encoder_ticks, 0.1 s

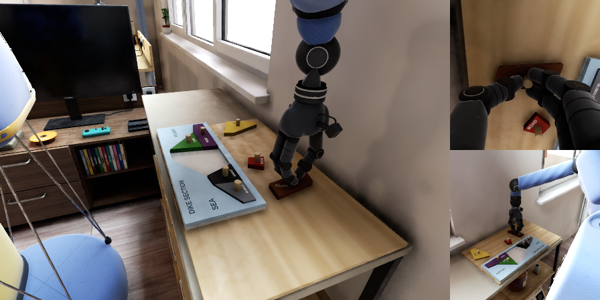R joints 113 54 -129 103 -68 9 -42, 737 -443 52, 0 0 -100, -100 2 0, 5, tips 0 -14 177, 15 14 179, -15 13 179. Torso joints 579. Camera 379 -801 388, 38 78 -50, 90 -43 1
3338,2660,586,3220,1270,2145,1566,5,0,-14,177,15,14,179,-15,13,179,579

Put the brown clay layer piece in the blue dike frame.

3338,2660,586,3220,1270,2145,1566,0,0,-12,176,15,11,178,-15,10,178,579
